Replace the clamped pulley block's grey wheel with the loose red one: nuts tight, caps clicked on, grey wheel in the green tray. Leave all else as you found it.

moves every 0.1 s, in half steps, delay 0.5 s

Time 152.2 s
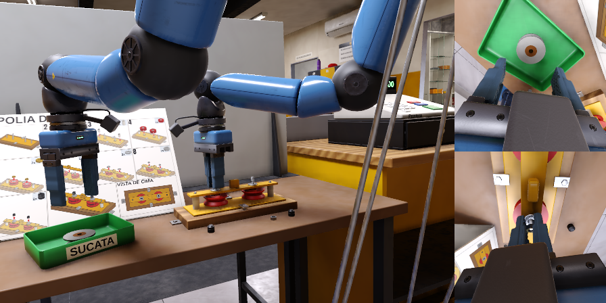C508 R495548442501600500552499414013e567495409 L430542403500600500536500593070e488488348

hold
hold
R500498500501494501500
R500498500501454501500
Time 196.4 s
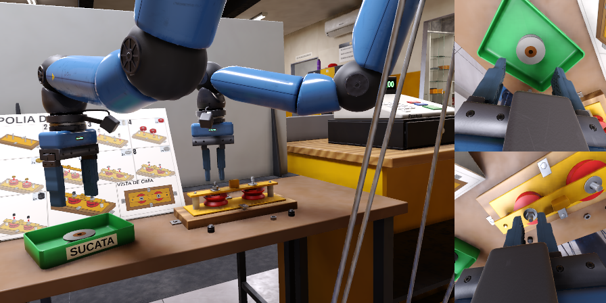C508 R495542442500600501599500514022e567495409 L430543403500600500536500593070e488488348

R563530478500408500500
R560532478500408500500
R554530482500408500500
R547526483500410500500
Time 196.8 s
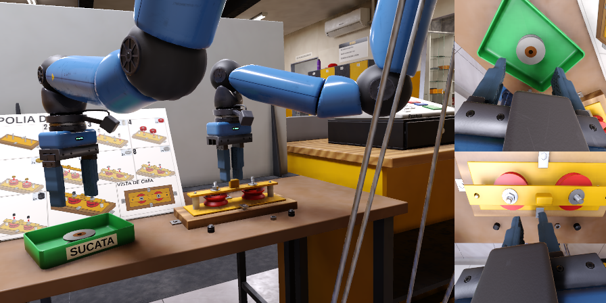C508 R506544438500600500576500565025e576498405 L430543403500600500536500593070e488488348

R536522487501424499500
R524518492501440499500
R511510497500466500500
hold
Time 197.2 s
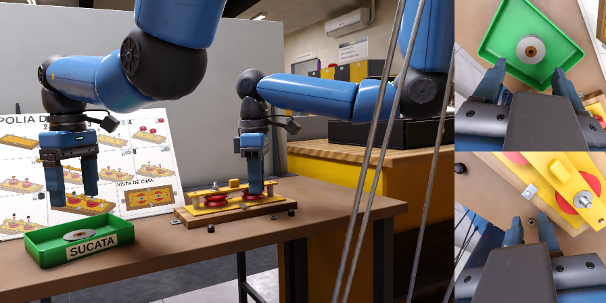C508 R520550433499600500515500599025e590499398 L430543403500600500536500593070e488488348

hold
hold
hold
R501514499
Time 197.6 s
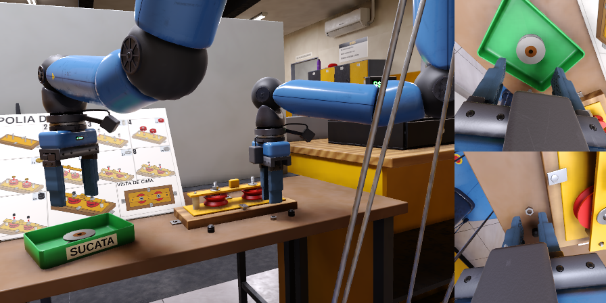C508 R527555430500600500463500593025e598499394 L430542403500600500536500593070e488488348

R501528499
R499536499
R499538499
R500528500
R500516500
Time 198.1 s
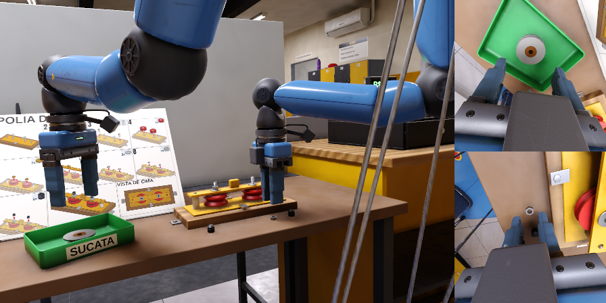C508 R527555430499600500462500592025e599499394 L430543403500600500536500593070e488488348

hold
hold
R501500499500500500475
hold
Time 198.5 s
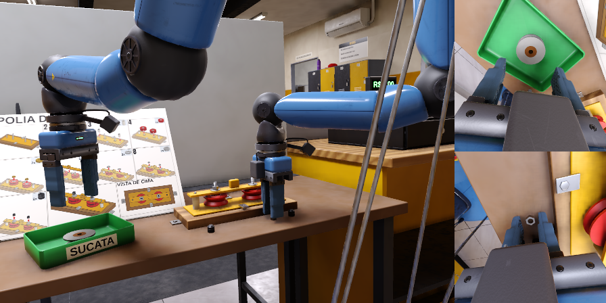C508 R527564430500600500462500592025e598499394 L430543403500600500536500593070e488488348

R500500500
hold
hold
hold
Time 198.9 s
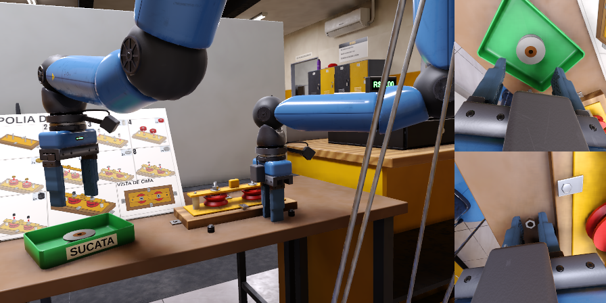C508 R527565430500600500462500592025e598499394 L430543403500600500536500593070e488488348

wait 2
R500492500
R500482500500498500500
R500468503500490500500
R497456506500482500500
R491444519500476500500
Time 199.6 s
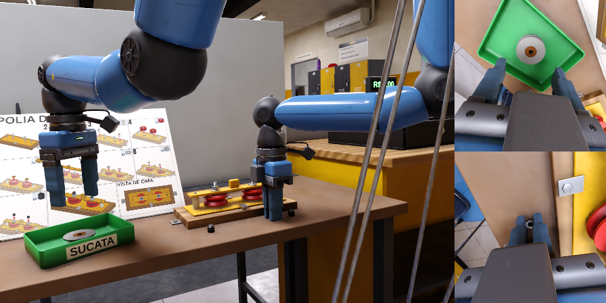C508 R527565430500600500462500592013e598499394 L430543403500600500536500593070e488488348

R486434533500470500500
R478436548499466499500
R473446559501466499500
R472460561501466499500
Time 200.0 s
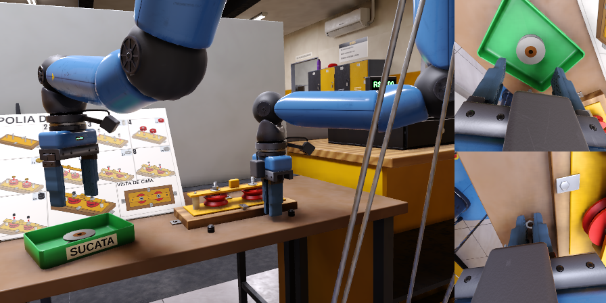C508 R527561430499600500459500591013e599499394 L430543403500600500536500593070e488488348

R475476558500468500500
R480492546500472500500
R486502533500478500500
R494502516
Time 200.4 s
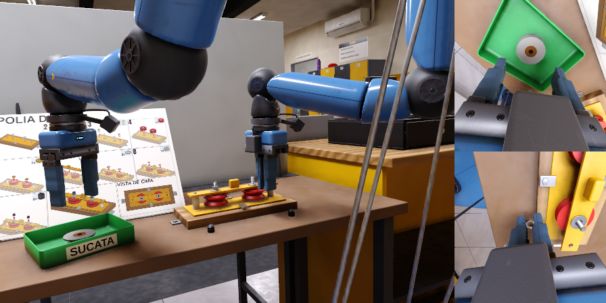C508 R524547437499600499440500580013e592499397 L430542403500600500536500593070e488488348

R499500504501498501500
hold
hold
R501506499
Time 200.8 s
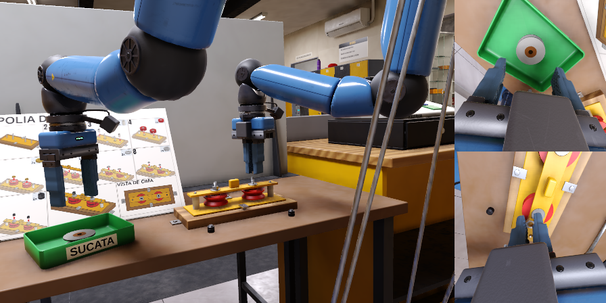C508 R518542450500600499422500563013e582499405 L430543403500600500536500593070e488488348

R501512499
R500516500
R500516500
R500516500
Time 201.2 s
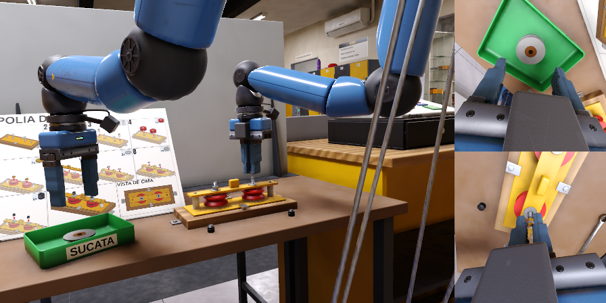C508 R517542452499600500419500559013e581498406 L430543403500600500536500593070e488488348

R500514500
R500508500
hold
hold
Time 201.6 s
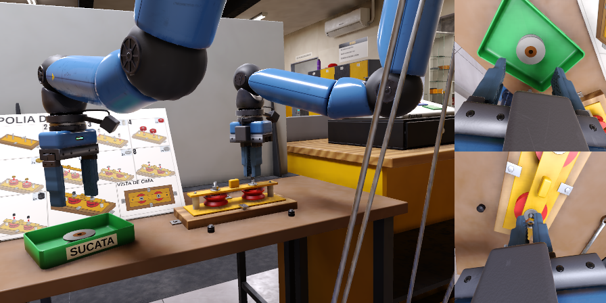C508 R517545452499600500419500559013e582498405 L430543403500600500536500593070e488488348

R500502500500548500500
R500502500500596500500
R500502500500612500500
R501502499500614500500
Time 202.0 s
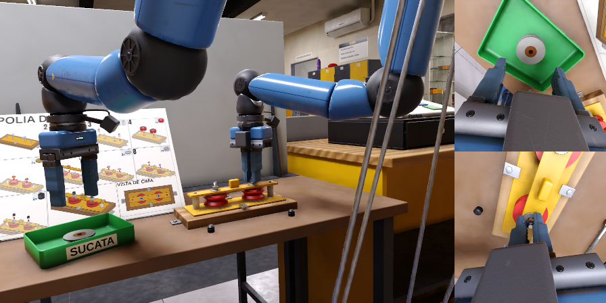C508 R517547452499600500419500559013e582498405 L430542403500600500536500593070e488488348

R501502499500614500500
R501502499499614499500
R501502499499616499500
R501502499500616500500
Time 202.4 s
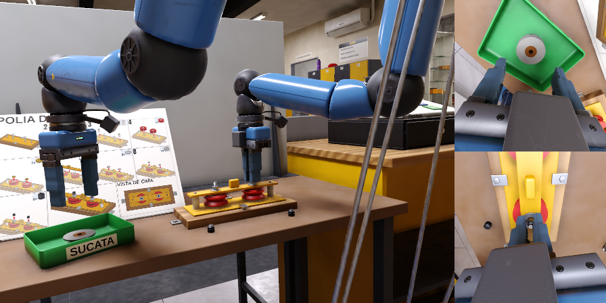C508 R517547452499600500454500589013e582498405 L430543403500600500536500593070e488488348

R501502499500614500500
R501502499499614501500
R501502499499614501500
R501502499500614500500
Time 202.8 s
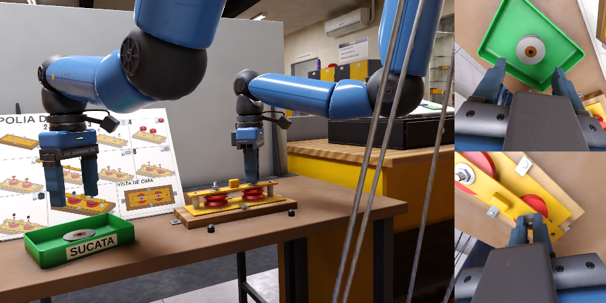C508 R517547452500600500538500592013e582498405 L430543403500600500536500593070e488488348

R501502499500616500500
R501502499500616500500
R501502499500614500500
R501502499500614500500
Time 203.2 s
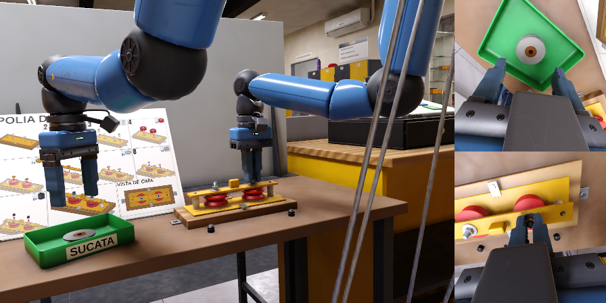C508 R517547452500600501595500530013e582498405 L430543403500600500536500593070e488488348

R501502499500616500500
R501502499500614500500
R501502499500614500500
R501502499500608500510
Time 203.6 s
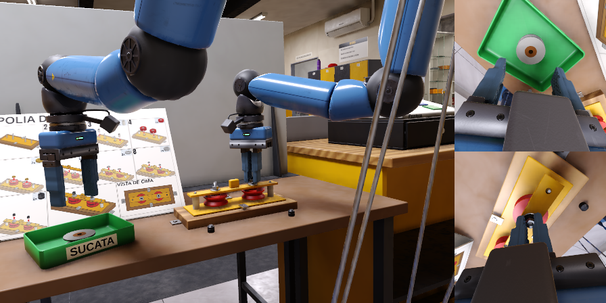C508 R518548452500600501584500446013e582498405 L430543403500600500536500593070e488488348

R500502500500566500500
R500502500500522500500
hold
hold
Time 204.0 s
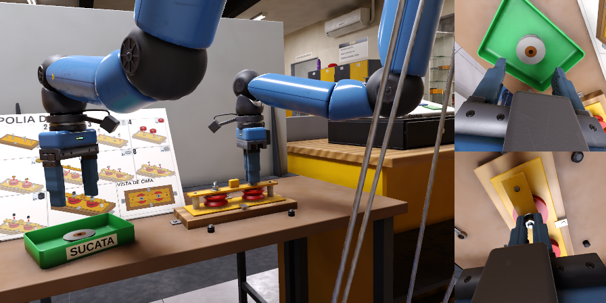C508 R518548452500600501513501401013e582498405 L430543403500600500536500593070e488488348

hold
hold
hold
R501498499500494500500
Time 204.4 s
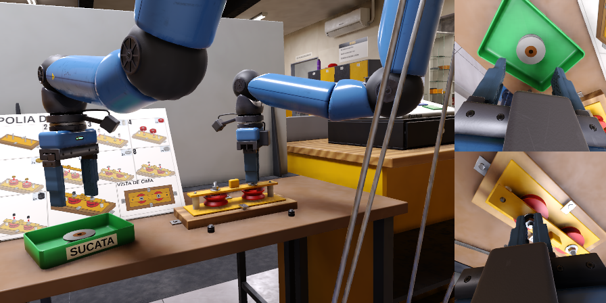C508 R518548452500600500473501404013e582498405 L430542403500600500536500593070e488488348

R501498499500452500500
R500500500500408500500
R500500500500390500500
R500500500499388499500
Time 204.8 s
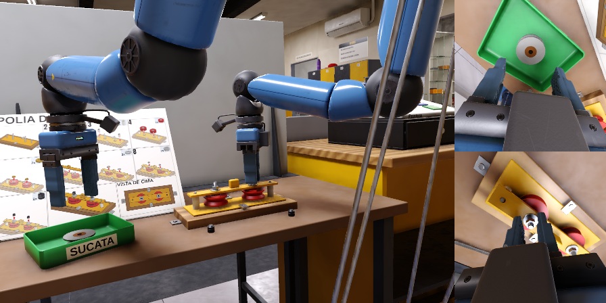C508 R518548452501600500473500404023e582498405 L430543403500600500536500593070e488488348

R500498500499386499500
R500498500499386501500
R500500500499388501500
R500500500500388500500
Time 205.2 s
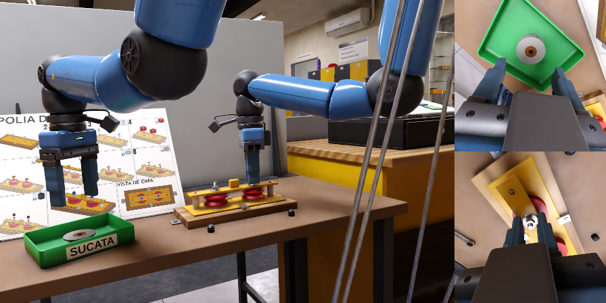C508 R518548452500600501520500402023e582498405 L430543403500600500536500593070e488488348

R500500500500386500500
R500500500500386500500
R500500500500386500500
R500498500500386500500
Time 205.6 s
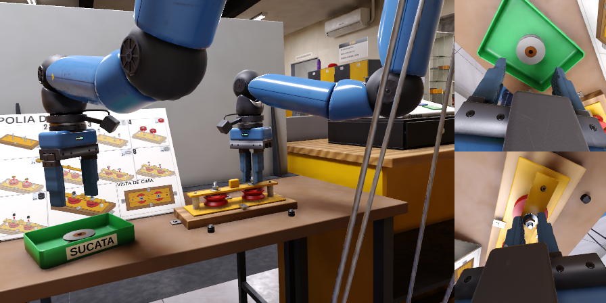C508 R518548452500600500588500452023e582498405 L430543403500600500536500593070e488488348

R500498500500388500500
R500500500500388500500
R500500500500386500500
R501500499500386500500
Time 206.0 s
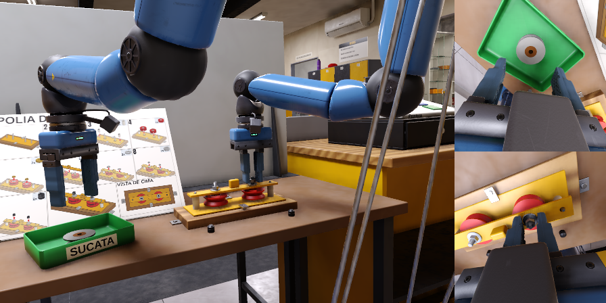C508 R518548452500600500593500536023e582498405 L430543403500600500536500593070e488488348

R501500499500386500500
R500500500500386500500
R500498500500388500500
R500498500500388500500
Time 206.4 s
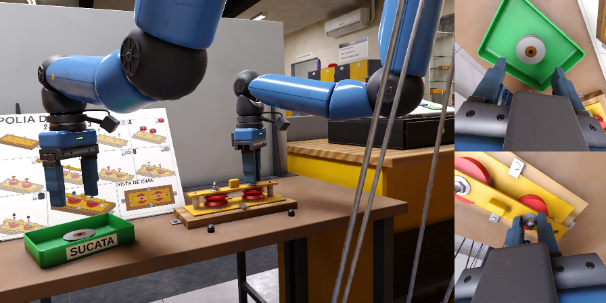C508 R518548452500600500532500595023e582498405 L430543403500600500536500593070e488488348

R500500500500386500500
R500500500500386500500
R501500499500386500500
R501500499500394500478
